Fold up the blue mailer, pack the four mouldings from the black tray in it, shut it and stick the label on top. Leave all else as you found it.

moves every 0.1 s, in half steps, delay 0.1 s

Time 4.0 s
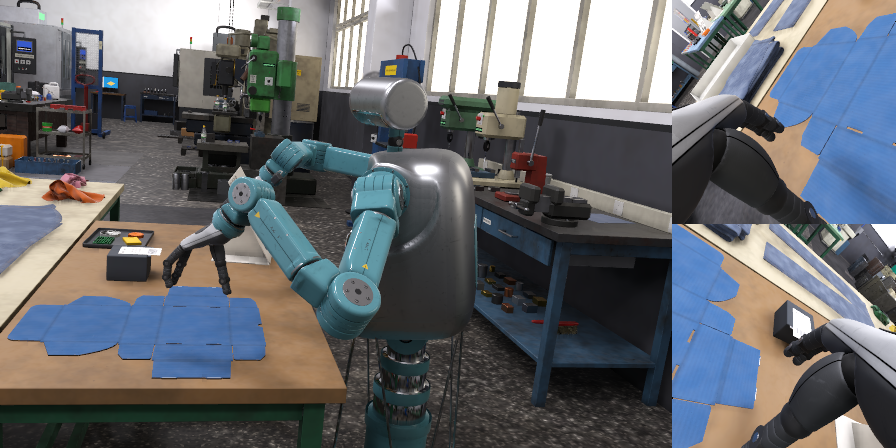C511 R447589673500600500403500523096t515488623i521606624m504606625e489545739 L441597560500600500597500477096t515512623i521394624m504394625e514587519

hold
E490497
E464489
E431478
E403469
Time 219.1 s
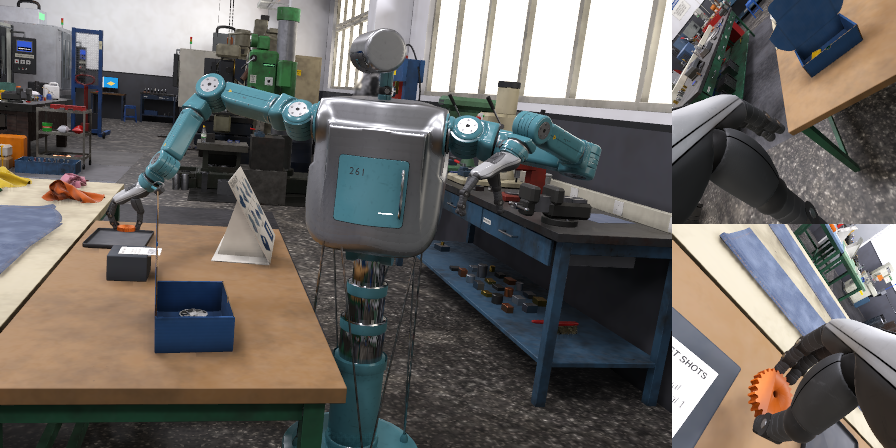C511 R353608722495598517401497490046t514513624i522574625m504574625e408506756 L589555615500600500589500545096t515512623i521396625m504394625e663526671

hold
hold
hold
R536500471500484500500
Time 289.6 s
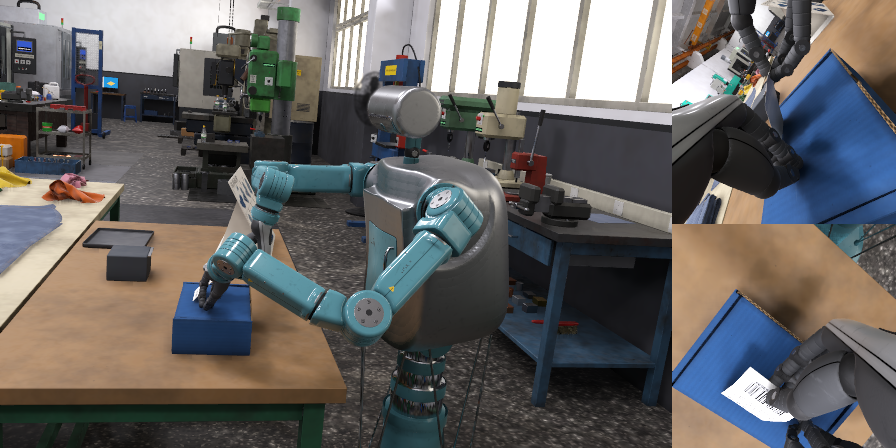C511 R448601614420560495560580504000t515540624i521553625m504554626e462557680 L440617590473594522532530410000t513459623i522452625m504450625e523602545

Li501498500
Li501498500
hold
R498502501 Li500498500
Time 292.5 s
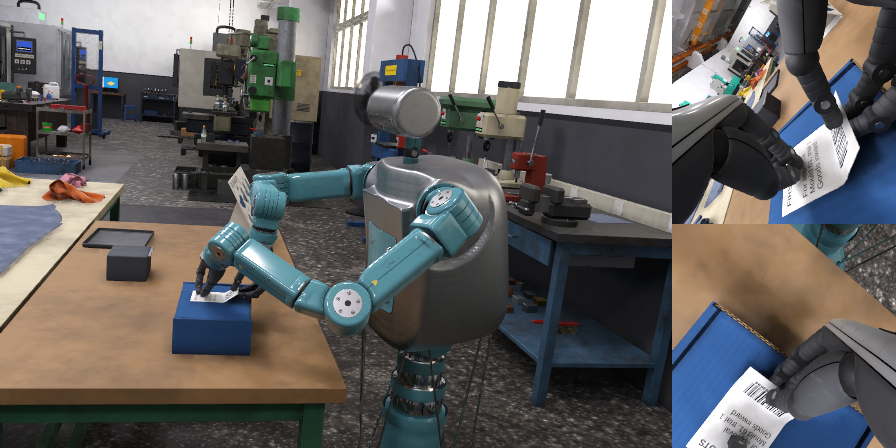C511 R453615614430572498571570505000t515540624i521553625m504553626e463565680 L434616611473594522533530410000t513459623i522452625m504450625e515602556

hold
Rt501504499m500498499
Rt501503499i500499500
hold
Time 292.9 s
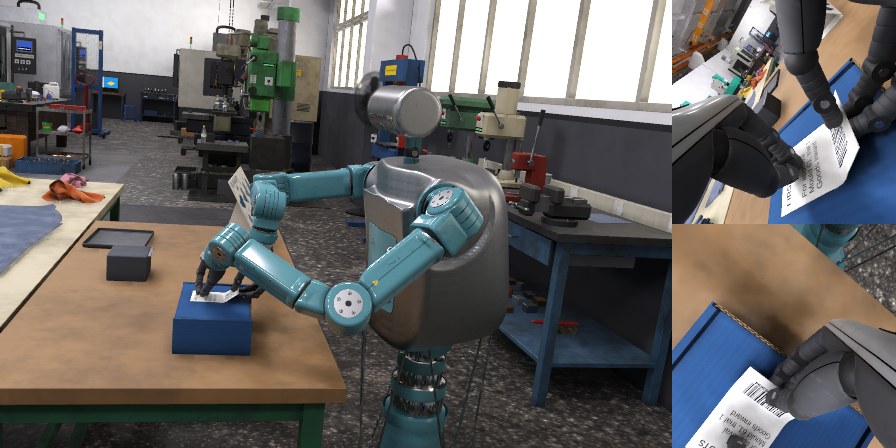C511 R453615614430572498572570505000t515540624i521553625m504553625e463565680 L434617611473594522532530410000t512458623i522451625m504450625e515602556

hold
Rt500501500m500499500
R498498499t500501500i500500499m501500500
Rt500499500i500501500m500501500
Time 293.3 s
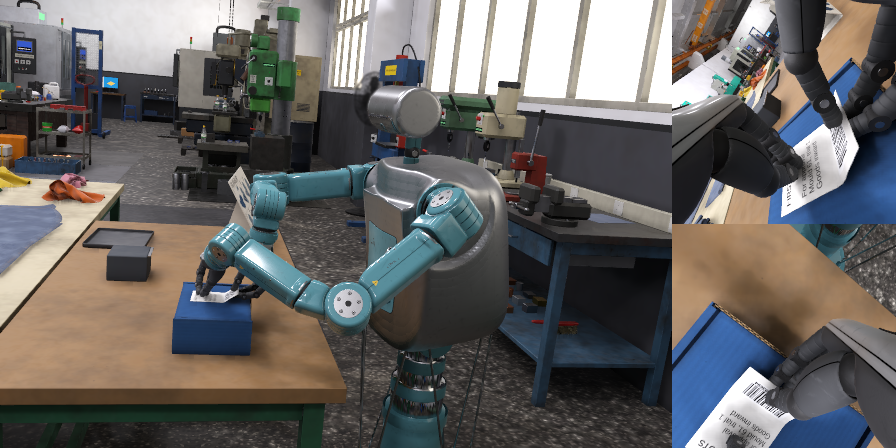C511 R453615614430572498572570505000t515540624i521553625m504553626e463565680 L434617611473594522532530410000t512457622i522451625m504449625e515602556

R500496500t500498500i500502500m500502500 Lt501499499
Rt500497500i500503500m500503500 Li501498500
R502498501t500497500i500503500m500503500 Li501498500
R510496503t500493500i500509500m500508499 Li501498500
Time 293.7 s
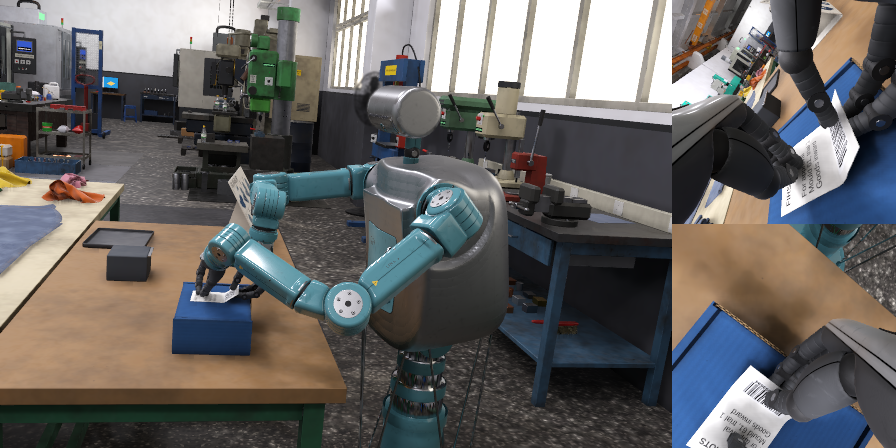C511 R453615614430572498571570505003t515538624i521556625m504557626e463565680 L434617611473594522532530410000t512457622i522451625m504449625e515602556

R518496503i500509499
R524496503t500495500i500508499 Lt501499501i500499500
R526496503t500497500m500501500 Lt501499501
R526496503i500503500 Li499500499
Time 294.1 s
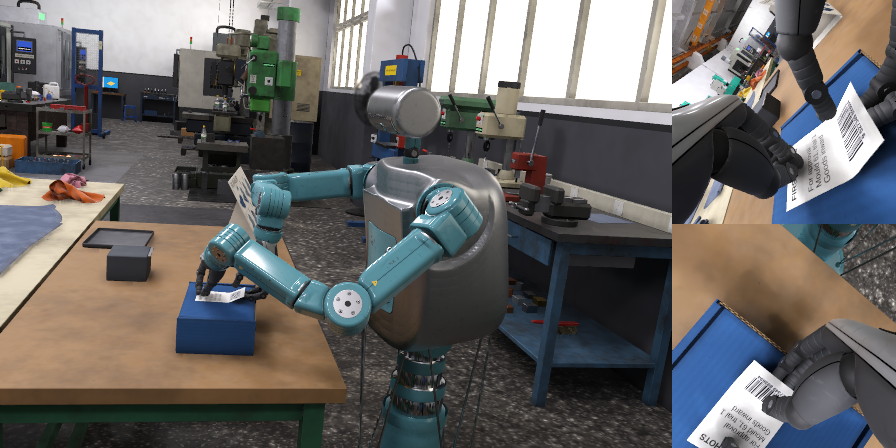C511 R456614615430571498571570505018t515532624i521565625m504564626e463565680 L434617612473594522532531410000t513456621i523451625m504449626e515602556

R522496502i500498501 Lt502499501i499501499
R512500501
Ri500497500
Ri500498500 Lt502499500i499502499
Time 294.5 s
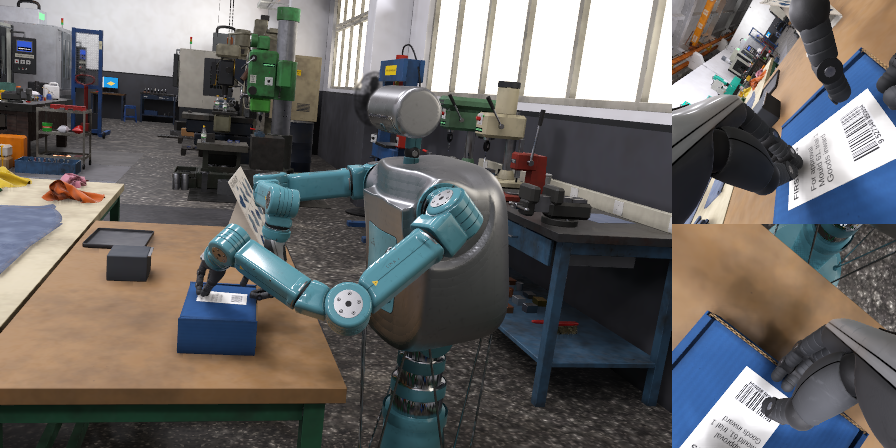C511 R460613615430572498571570505018t515531624i521565626m504564625e463565680 L434617611473594522532531410000t513455622i522451625m504449626e515602557

hold
R499500502t500498500i500502500m500502500 Lt502498500
R507488510i500502500 Li499503499
R514478525498498499500 Lt502499500i500502499
R504480543498494499500
R488488557498492499500 Li500502499
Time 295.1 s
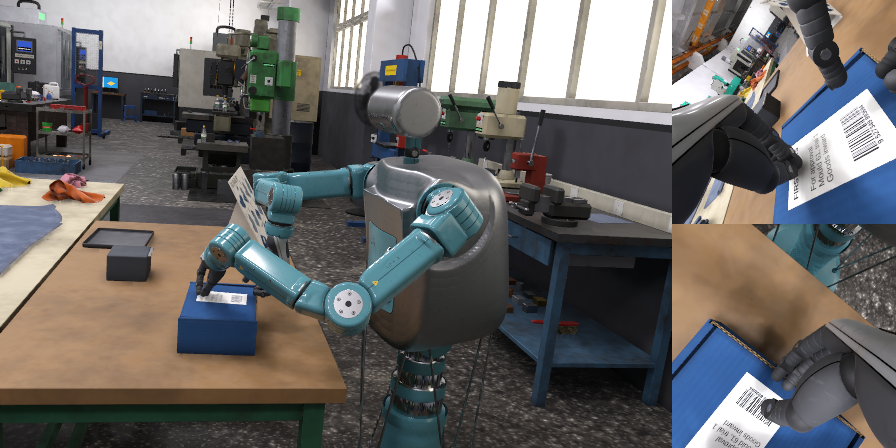C511 R462611618430572497572570505021t515529624i521565625m504565625e462564682 L434617611473594522532531410000t513455622i521450625m504448626e515602556

R474500561499492498500 Lt502500500
R467510557501492498500
R468522541 Lt501500500i500501500
R473528523
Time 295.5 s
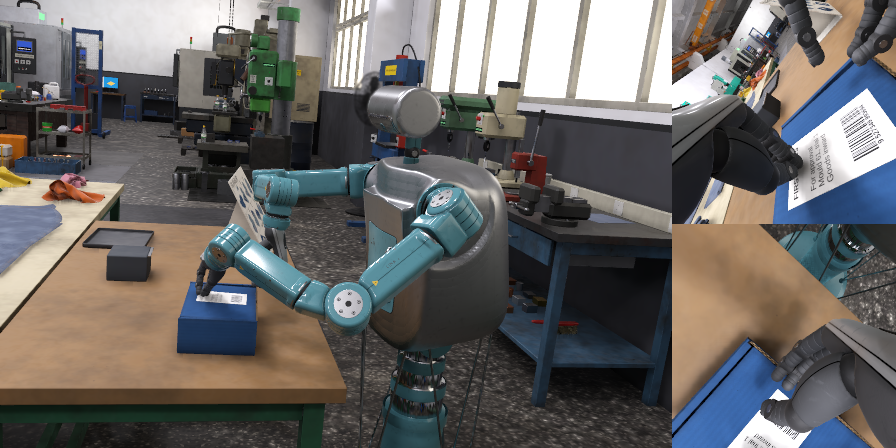C511 R458610630431572492572569509022t515529624i521565625m504566625e460564696 L434617611473594522532531410000t513455622i522450625m504448626e515602556

R483528510500500500500 Lt501500500i501500500
R491524502 L498512499i500502499
R498518499 L497508503498504499500t501500500
L498504508497506497500t502500500i499502499
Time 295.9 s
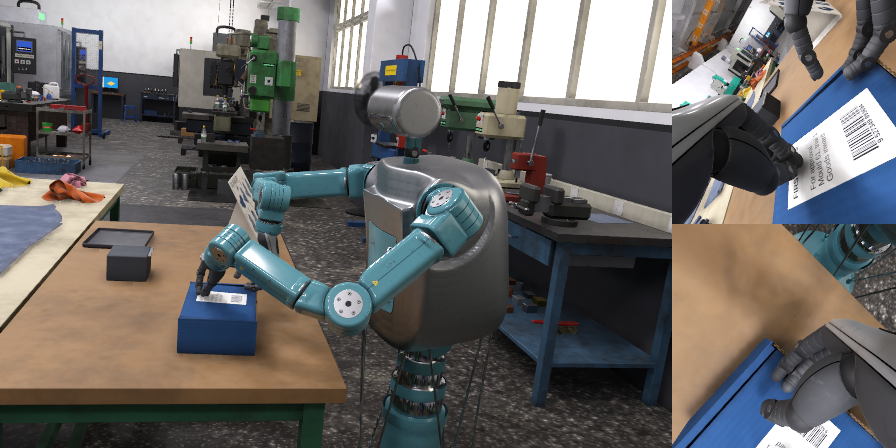C511 R454615633431572491572569509019t515529624i521565625m504561624e460567700 L434617611473594522532531410000t513455622i523450626m504448626e515602557

Rm499508503 L511506512489504488500t502498500
Rm499510503 L528508512478498481500
Rm499511503 L543508508480498484500t503497500i499501499
Rm499512504 L551508504489498488500
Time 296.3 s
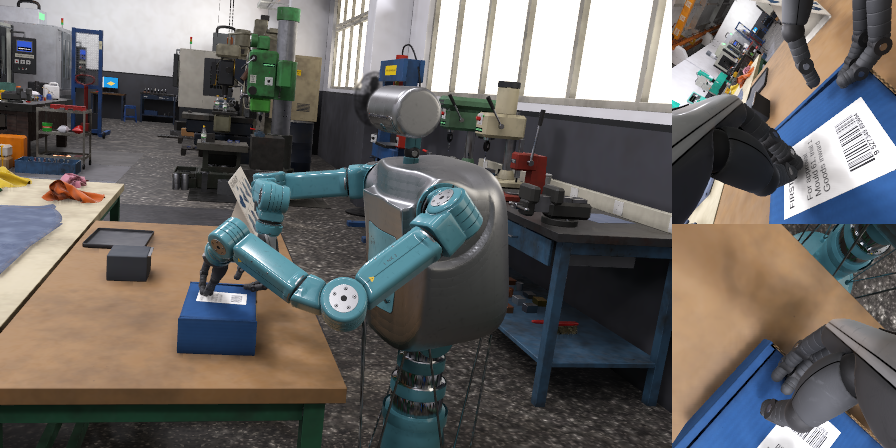C511 R454615633432573491572569509018t515529624i521565625m504559623e460567701 L437617613479597515532521408000t512456622i522452625m504449626e513600557

Rm499513504 L555508503494498490500t504497500
Rm499514504 L557508506495500488500
Rm499515504 L557508506495500488500t504498500
Rm499515504 L551508504494500490500i500498500
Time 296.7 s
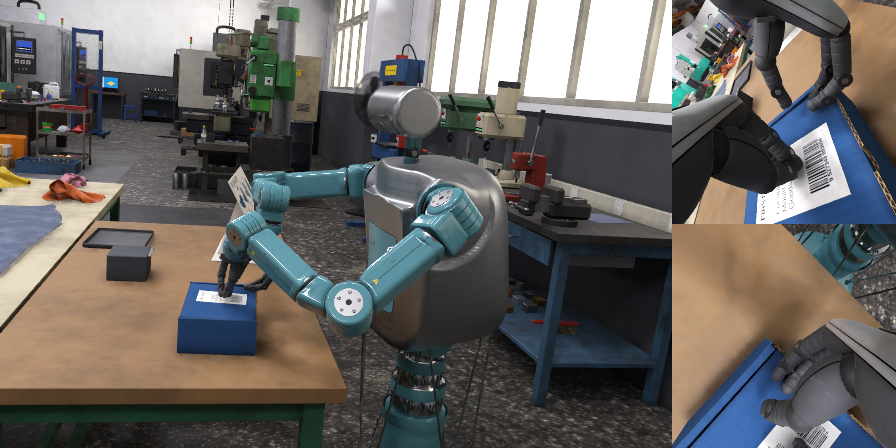C511 R454615633432573491572569509019t515529624i521565625m504560624e460567701 L448617614486599509535513407000t511456623i521452625m504448626e516602554

Rm499516504 L527508501493500494500t504500500m501501499
Rm500517503 L500506500493500496500t503502501i500494501m501499499
Rm500517503 L486504498495500496500t503509501i500491500m500492500
Rm500517503 L482504497494500498500t503504501i500496500m500498500
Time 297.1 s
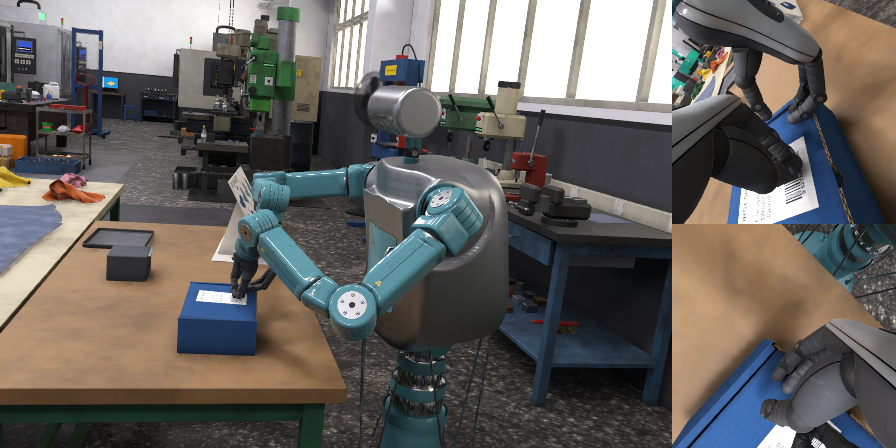C511 R454615633432573491572569509020t515529624i521565625m504561625e460567701 L455618615489599505535508407000t512456623i521451625m504448626e517602553

Rm499517504 L480504496494500500500t502509501i500496498m500494500
Rm499518504 L480504496494500500500t500506501i500494500m500499500
L480504498494500500500t499512501i500490501m500493500
Rm499518503 L478504498494498500500t498509501i500495501m500498500
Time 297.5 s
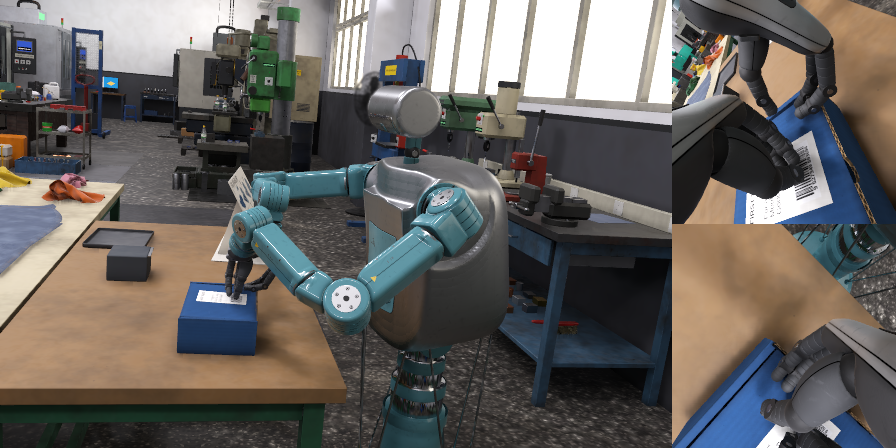C511 R454615633432573491572569509020t515529624i521565625m504563625e460567701 L451617615490599500535504406004t517462624i521445624m504442625e515600555

L468504495t498513500i500493500m500493500
Rm499518503 L457502492498500501500t498508500i500497500m500498500
L450502492497500503500t498512500i500491500m500493500
L448502494t499507500m500497500
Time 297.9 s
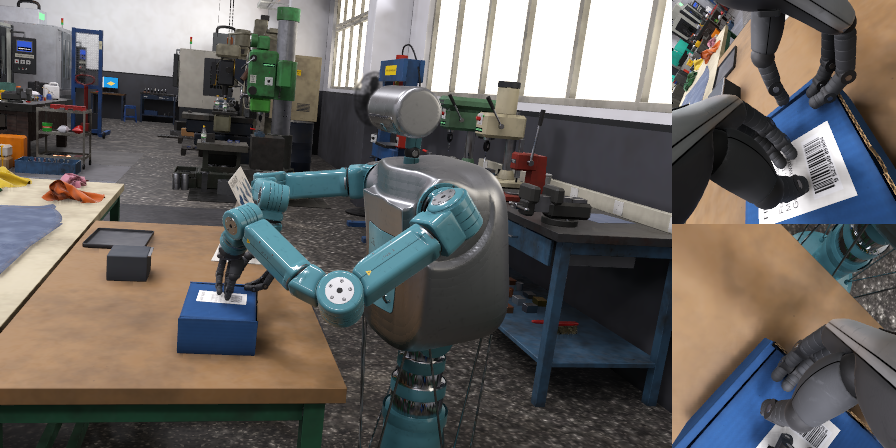C511 R454615633432573491572569509021t515529624i521565625m504564625e460567701 L445617614490599497536501407023t515474624i521437625m504436625e511597557

L450502494497500503500t500505500i500487500m500492500
Rm499518503 L452500493t501501500i500488500m500493500
L468502495t501499500i500489500
hold
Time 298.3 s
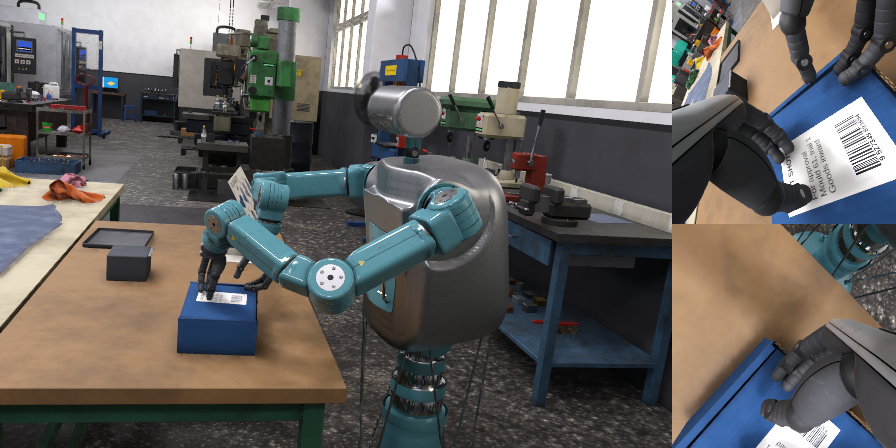C511 R454615633432573491572569509021t515529624i521565625m504565625e460567701 L435617613488599496536500407039t515481624i521426625m504429626e506591561

Lt500499500
Lt500498500i500497501m500501500
R500510500 L498498501t500497500i500499501
R500490500 L498474501t500499500m500499500
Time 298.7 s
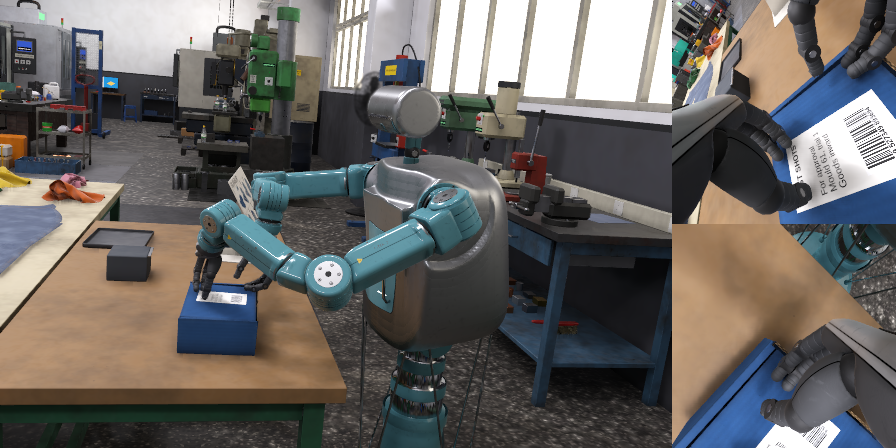C511 R454615633432573491572568509021t515529624i521565625m504565626e460567701 L433617613487599496536500407040t515479624i521421625m504427625e505591562

R499464502t500497501i500503500m499519502e495472496 L499448496t500504500m500496500
R497448512t500491500i500509500m500520499 L510438480501498502500t500507500m500494500
R492446529t500486500i500513500m500510497 L523444457501494502500t500507500m500495500
R484458556m501497498 L534454433503492503500
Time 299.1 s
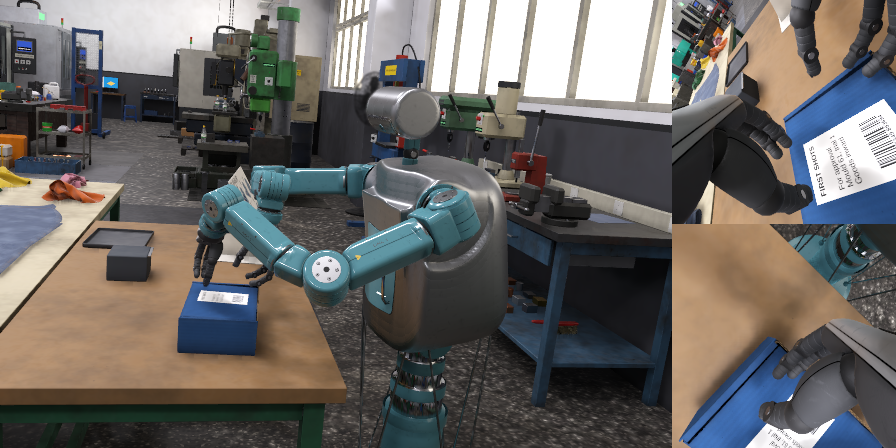C511 R453607635432572491572569509041t515523624i521571625m503588627e459562701 L434606610486599496537501407047t515483624i521420626m504422626e504588560

R475468580i500506500m501491499 L541462416505492505500
R469474593 L545468407505490505500
R472476592m500496500 L548468405505490505500
R481484559 L548468403505490505500
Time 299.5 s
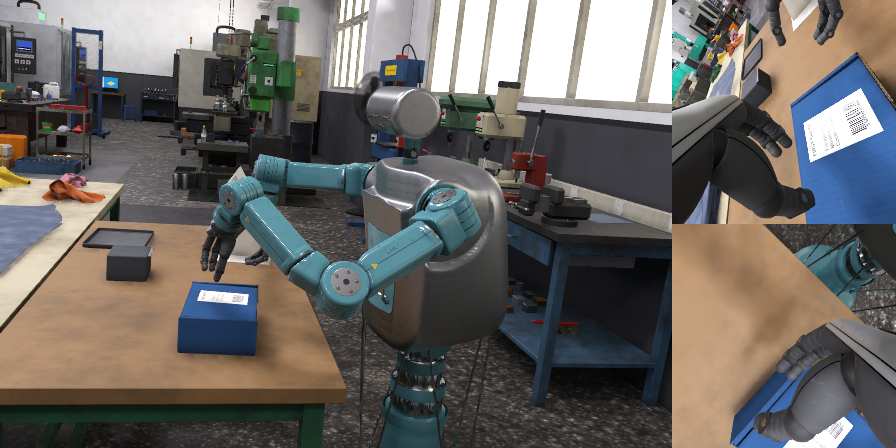C511 R448600652431572491572569509050t515514624i521579625m504581625e461559717 L443598592482598498543506410050t515486624i521420626m504421626e511589547

L546466403505490504500
L546466403505490504500
R501502498 L544470411505490505500
L528482444503494503500
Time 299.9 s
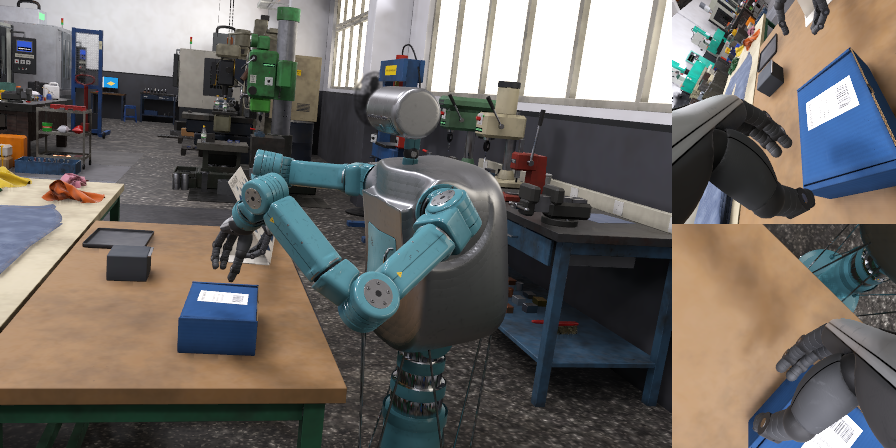C511 R447598657431572491572569509050t515514624i521579625m504580625e463558724 L452592574479598500548510413050t515486624i521420626m504421626e523589533

L510494480
hold
hold
R500500500
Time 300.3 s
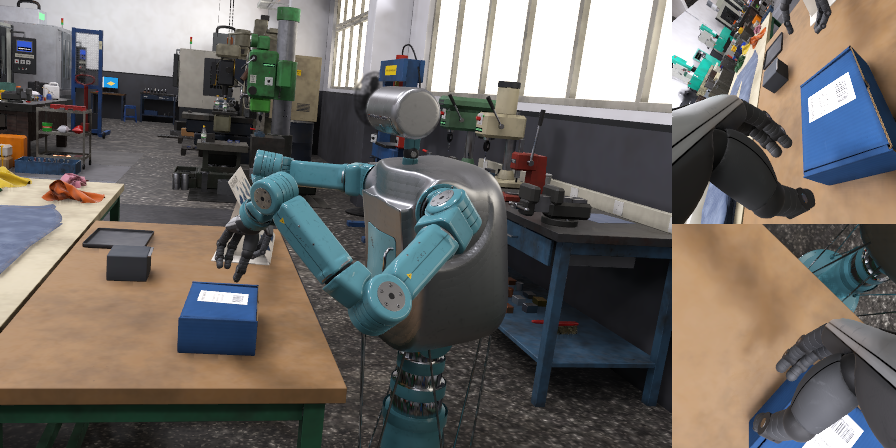C511 R447598657431572491572569509050t515514624i521579625m504580625e463558724 L455589567477597501551512415050t515486624i521420626m504421626e528589529

hold
hold
hold
hold
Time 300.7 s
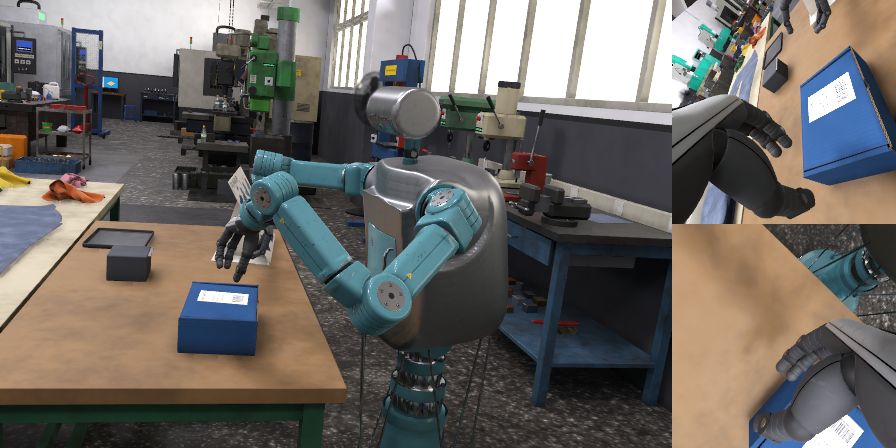C511 R447598657431572491572569509050t515514624i521579625m504580625e463558724 L455589567478597501551512415050t515486624i521420626m504421626e528589529

hold
hold
hold
hold
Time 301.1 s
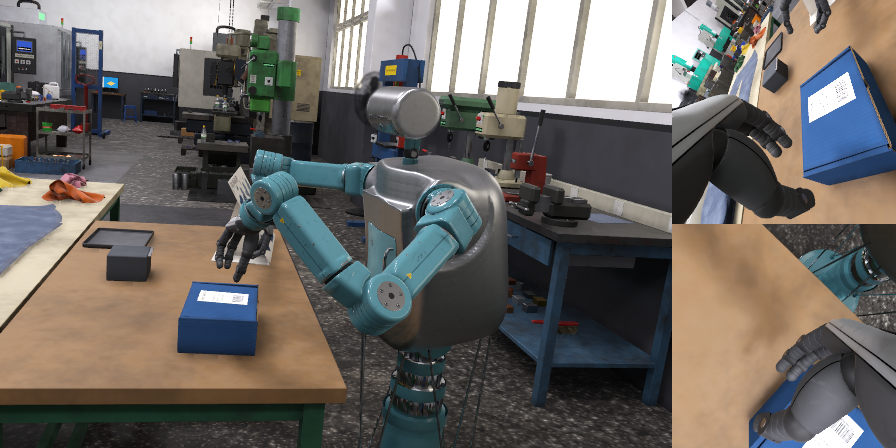C511 R447598657431572491572569509050t515514624i521579625m504580625e463558724 L455589567478597501551512415050t515486624i521420626m504421626e528589529

done
